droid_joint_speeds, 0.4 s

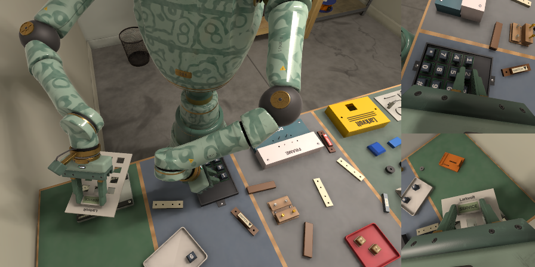R joints 70 23 -89 80 58 -64 -106, 604 -79 119, 58 15 -80, 25 -97 0, 52. L joints 68 18 -99 70 122 -128 52, 401 198 44, -37 45 -81, 78 63 -1, 15. Torso joints 445. Base. Camera 704 267 738, -53 -20 -83, -35 94 0

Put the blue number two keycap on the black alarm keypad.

[0.00, 0.00, 0.00, 0.00, 0.00, 0.00, 0.00, 0.62, -0.04, -0.03, 0.01, -0.05, -0.08, 0.04, -0.03, 0.92, 0.000, 0.000, 0.000, 0.000]
